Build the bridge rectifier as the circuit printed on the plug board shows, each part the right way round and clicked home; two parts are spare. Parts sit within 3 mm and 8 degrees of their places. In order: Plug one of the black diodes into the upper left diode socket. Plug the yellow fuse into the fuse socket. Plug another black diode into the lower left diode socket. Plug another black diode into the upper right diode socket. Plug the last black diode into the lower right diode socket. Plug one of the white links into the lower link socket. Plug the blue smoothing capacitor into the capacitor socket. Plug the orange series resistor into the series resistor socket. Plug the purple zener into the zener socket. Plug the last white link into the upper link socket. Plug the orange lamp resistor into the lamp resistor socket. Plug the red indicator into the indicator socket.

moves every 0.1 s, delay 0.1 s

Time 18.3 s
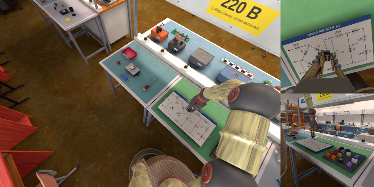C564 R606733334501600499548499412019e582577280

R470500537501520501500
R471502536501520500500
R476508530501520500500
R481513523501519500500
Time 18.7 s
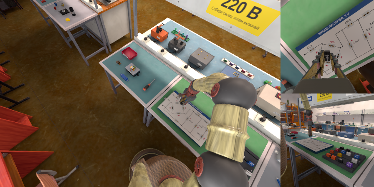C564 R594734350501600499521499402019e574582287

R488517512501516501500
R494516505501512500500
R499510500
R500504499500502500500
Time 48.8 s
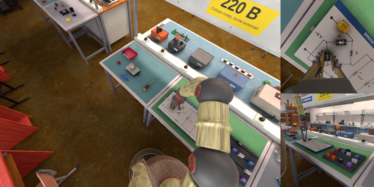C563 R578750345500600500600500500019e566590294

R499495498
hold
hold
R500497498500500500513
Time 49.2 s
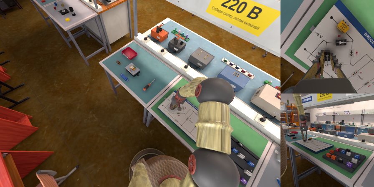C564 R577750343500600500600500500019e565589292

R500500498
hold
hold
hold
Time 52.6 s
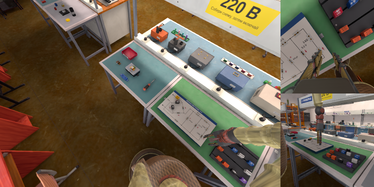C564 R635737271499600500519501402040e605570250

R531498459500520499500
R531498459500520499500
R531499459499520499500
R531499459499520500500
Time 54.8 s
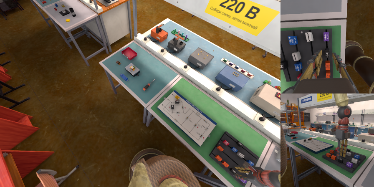C563 R673743222500600500429500429040e628580215

R499498501
hold
hold
R499502500
R499507500
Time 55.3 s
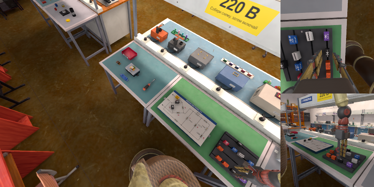C563 R673743223500600500429500429040e628580215

R498513500
R499516500500500500460
R498513500
R498507500
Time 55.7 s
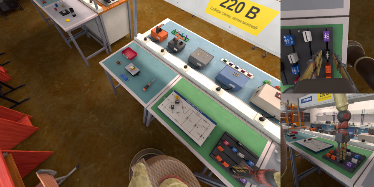C563 R673750223500600500429500429040e631584216

R498502500
hold
hold
hold
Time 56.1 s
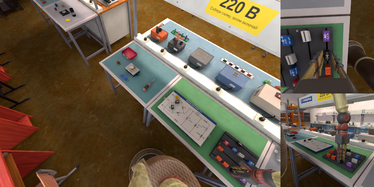C563 R673751223500600500429500429026e632586216

hold
hold
hold
R499493500
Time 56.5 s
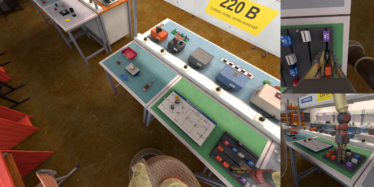C563 R673751223500600500429500429019e632586216

R499486500
R499474500
R497466502500498500500
R495465506500493500500
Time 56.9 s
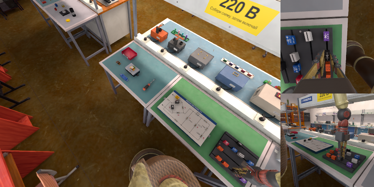C563 R673744223500600501429501429019e629582215

R492471513499488501500
R487481523499484501500
R482490531500482500500
R477497536501481500500
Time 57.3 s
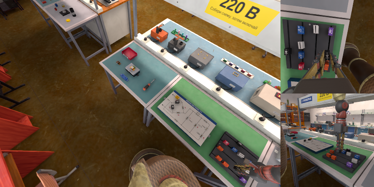C563 R669734230500600499444500417019e623573219

R477497538501480500500
R476498539500480500500
R476498539500480500500
R476499539501480501500
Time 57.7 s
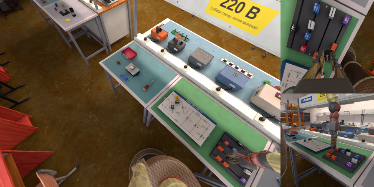C563 R660734245501600499469499405019e618571228

R476498539501480501500
R476499539501480501500
R477498539501480500500
R477499539501481500500
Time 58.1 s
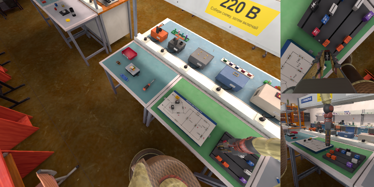C563 R650734262500600499498499400019e612570239

R477499539501480500500
R477499538501480501500
R478498538501480501500
R478498538501480501500
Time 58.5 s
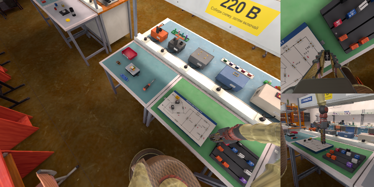C564 R640734278500600499527499404019e606570249

R478498538501480500500
R477499538501481500500
R477498538501481500500
R478499538501480501500
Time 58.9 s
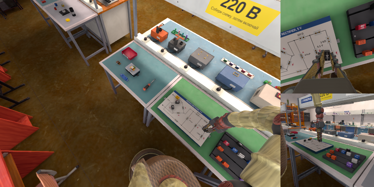C564 R631734294500600499553499415019e599571259

R478499538501480501500
R478498538501480501500
R478498538501480500500
R477498538501480500500
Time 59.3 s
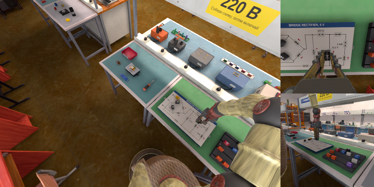C564 R621734311500600500575500434019e592573267

R477499538501480501500
R477498538501480501500
R478499538501481501500
R478500537501481500500
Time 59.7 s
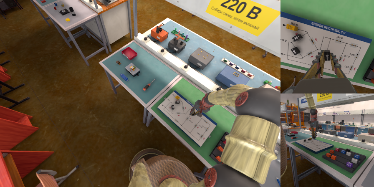C564 R612734327500600500591500458019e585576275

R479503535501480500500
R482509530501480500500
R486515523501481500500
R491519513501485501500
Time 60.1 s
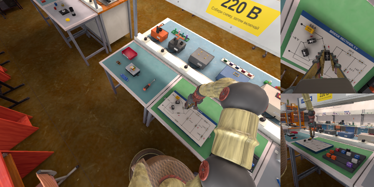C564 R604737341500600499599500486019e580582283

R496518506501489501500
R498512500501494500500
R499505499
R499501498
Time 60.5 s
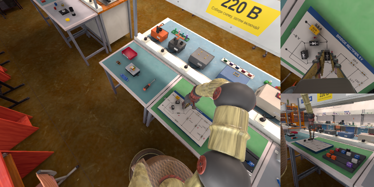C564 R602744344500600500600500499019e579589287

R500499498500500500500
hold
hold
hold
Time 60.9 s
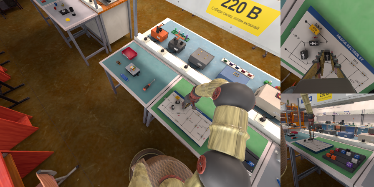C564 R602744344500600500600500500019e579589287

hold
R499498497
R500498496
R500498497
hold
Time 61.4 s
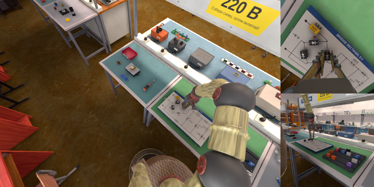C564 R602744343500600500600500499019e579589287

hold
R500501499
R500503499500499500500
R499505498
R499505498
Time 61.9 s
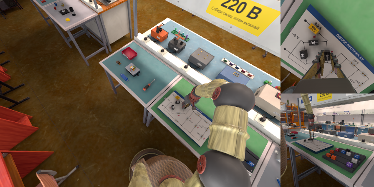C564 R602745343500600500600500500019e579590288

R499507498
R500509498
R499512497
R499513497
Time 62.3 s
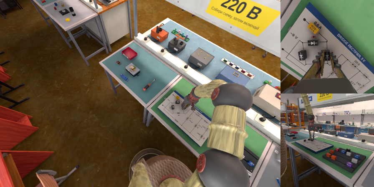C564 R602748344500600500600500500019e580592289

R499514497
R499514497
hold
R499514496
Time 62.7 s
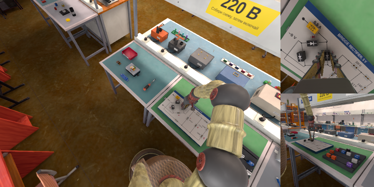C563 R603750345500600500600500500019e581594291

hold
hold
R499506497
R499500498
R500497498
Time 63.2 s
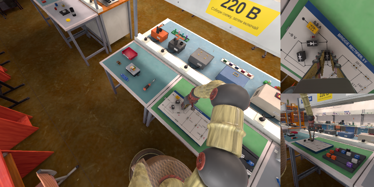C563 R603750345500600500600500500019e581594291

R500496498
R500495498
hold
hold
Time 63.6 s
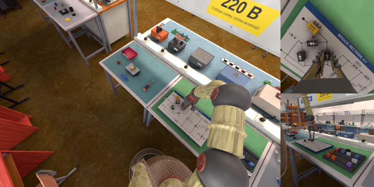C564 R602750343500600500600500500019e580593288

R500498498500500500513
R500500498
hold
hold
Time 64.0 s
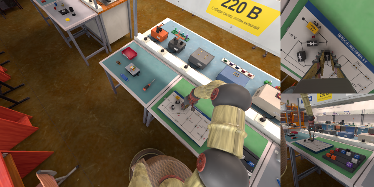C564 R602750343500600500600500500019e580593289

hold
hold
hold
R499498499
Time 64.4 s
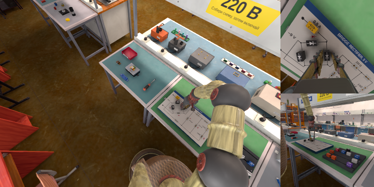C564 R602750343500600500600500500032e580593289

hold
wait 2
R500492499
R500485498
R502474497500499500500
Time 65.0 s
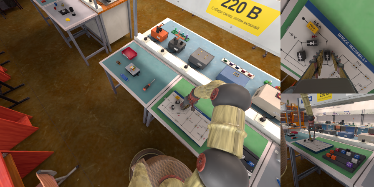C564 R602749343500600500600500500032e580593288

R505469494500498500508
R515471488500496500500
R524479479500494500500
R535489471500492500500
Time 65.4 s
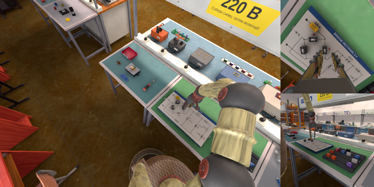C564 R606738340500600500600500504033e581584284

R541495468500492500500
R544498464499492500500
R544498464500492500500
R544498464500492500500
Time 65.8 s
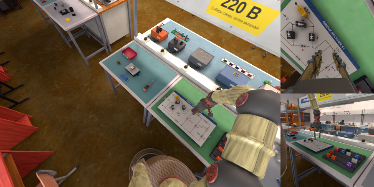C564 R623736327500600500599500516040e590581277

R543498464500492500500
R544498465500492499500
R544498464500492499500
R544499464499492499500
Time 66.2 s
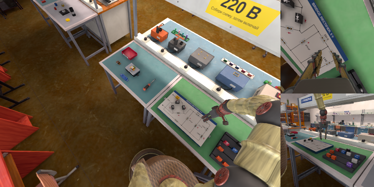C564 R642736313499600501596500528040e601581268

R544499464499492499500
R544499465500492499500
R544498465500492500500
R544498465500492500500
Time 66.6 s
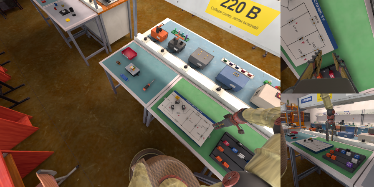C564 R660737299499600500592500539040e611583260

R544498464500492499500
R544498464500492499500
R544498464500492499500
R544500465500492499500
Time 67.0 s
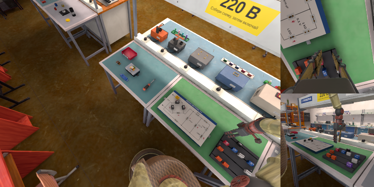C564 R679736285499600500587501549040e621586250

R543502466500492499500
R538506469499492499500
R532509474499493499500
R521511482500494499500
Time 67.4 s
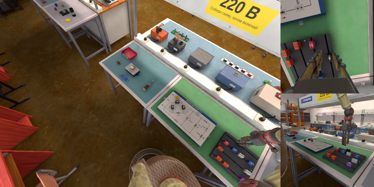C563 R696739272499600500581501559040e630592242

R511510490500495499500
R503506496
R499503500
R499500501500500500500
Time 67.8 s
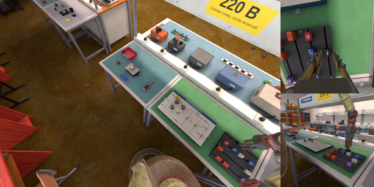C563 R701743268500600500577500564040e634597240

hold
Re507500503
hold
hold
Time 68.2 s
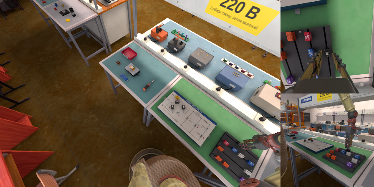C563 R701743268500600500577500564040e635597240

hold
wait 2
R498498500
R498498501
hold
